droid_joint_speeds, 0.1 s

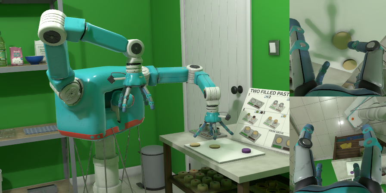R joints 144 69 -125 121 -49 69 146, 354 -226 303, 0 0 -100, 0 100 0, 126, tips 0 -73 123, 72 0 123, 0 72 123, -72 0 123. L joints 68 69 -77 107 -95 75 -4, 439 312 60, 0 1 -100, 54 -84 0, 61, tips 0 37 118, 93 0 111, 0 -37 118, -91 0 113. Torso joints 449. Base. Camera 1106 -1320 531, -54 83 -14, 84 54 -5

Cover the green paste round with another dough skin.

[0.00, 0.00, 0.00, 0.00, 0.00, 0.00, -0.01, 0.00, 0.000, 0.000, 0.000, 0.000, 0.000, 0.000, 0.000, 0.000, 0.000, 0.000, 0.000, 0.000, -0.02, -0.20, -0.03, -0.16, -0.12, -0.05, 0.20, 0.51, 0.000, 0.000, 0.000, 0.000, 0.000, 0.000, 0.000, 0.000, 0.000, 0.000, 0.000, 0.000, 0.000, 0.000, 0.000, 0.00]
